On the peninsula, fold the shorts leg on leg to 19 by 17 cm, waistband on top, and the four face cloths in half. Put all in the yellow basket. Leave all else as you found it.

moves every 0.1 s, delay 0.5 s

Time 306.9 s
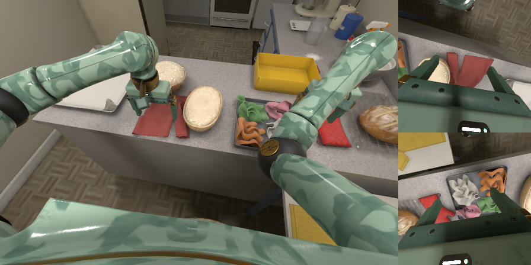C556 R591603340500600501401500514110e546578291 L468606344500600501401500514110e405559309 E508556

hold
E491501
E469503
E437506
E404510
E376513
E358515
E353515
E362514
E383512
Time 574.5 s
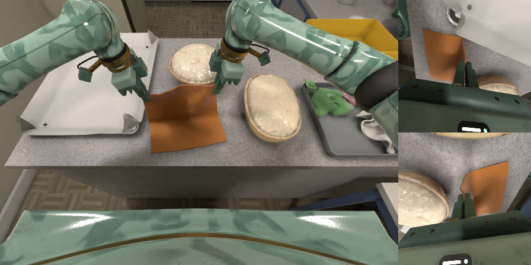C560 R516597347478598502517506402003e589555308 L464597338520598506483497598005e395555293 E500560

R504509486506500501500 L503508485506500501500
R504510487506500501500 L502509485506500501500
R503511486506500501500 L502510484505500501500
R503511486505500501500 L502511484504500501500
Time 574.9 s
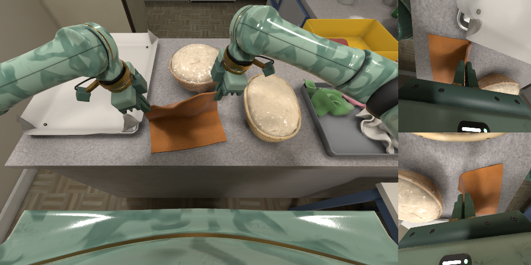C560 R517598341477597510518514403003e595557305 L465599330518597518482485597005e391557289 E500560

R504513486505500501500 L502513485504500501500
R504515487505500501500 L502515485505500501500
R503515488505500501500 L502515486505500501500
R503515489505500501500 L501515488505500501500
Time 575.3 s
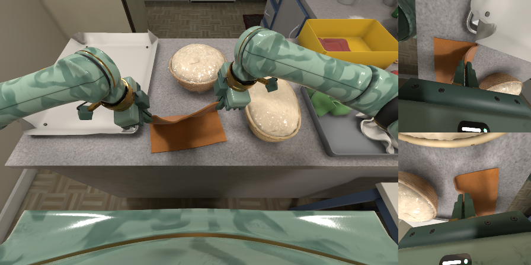C560 R518602335476595519517523404003e600561301 L466602324516595527482476595004e389561286 E500560

R502515492504500501500 L501516490504500501500
R501516494503500500500 L501516492
R500516494502500500500 L501515493502500501500
R500514495502500501500 L501514495502500501500
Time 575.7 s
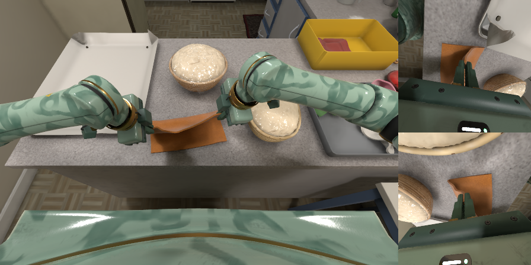C560 R520607329474593526517531406003e603566297 L467608317515593533482470594004e389565283 E500560

R501508498502500501500 L501509496
R501503499
R500500500
hold
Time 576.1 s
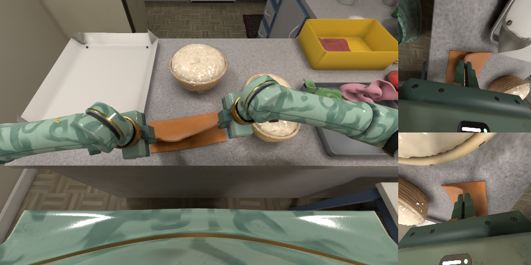C560 R521614326473591531516536408003e606571292 L468615313514591538483465592004e389570279 E500560

hold
hold
R500499498 L500500498
R500499496500500500511 L500500497501500500510
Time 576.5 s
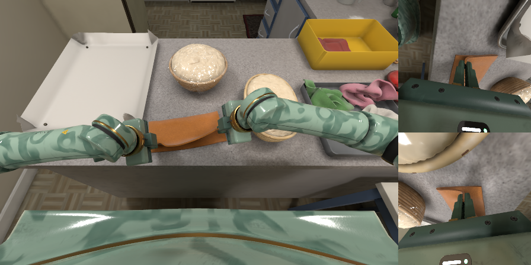C560 R521618325472590533516538409003e606573290 L468619312513591540483463591004e389572278 E500560

L501499497
hold
hold
hold
hold
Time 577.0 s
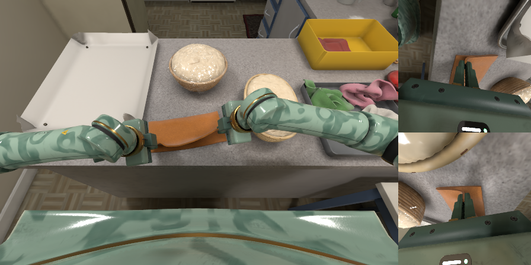C560 R521618324472590533516538409003e606573290 L468619311513591540483463591006e389572278 E500560

hold
hold
hold
hold
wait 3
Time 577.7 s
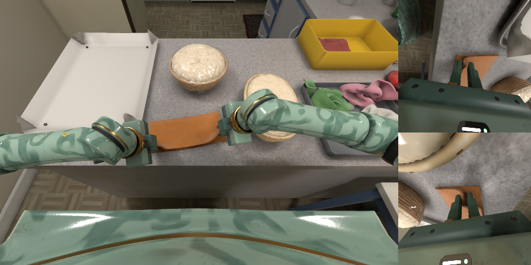C560 R521618324472590533516538409014e606573290 L468619311513591540483462591014e390573278 E500560

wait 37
R501499499500500500514 L500500499500500500514
L500499499
R500498500500500499510 L500498499499500500504
R500495499497501496500 L500495499496500500500
R500492496493501493505 L500492499492500499505
R500487494492502492500 L500487498491500499500
R500483493492502492504 L501482497490500500505
R500478492491502492500 L502477498490499500500
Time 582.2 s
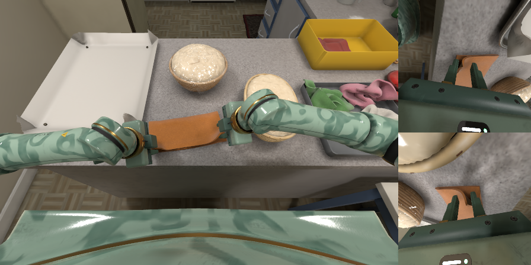C560 R521618324473590533516538409032e607573290 L468618311513591540483462591032e389573277 E500560

R499476492491502492500 L502476498491499500500
R499483495495501494500 L501484498494500500500
L500493499
hold
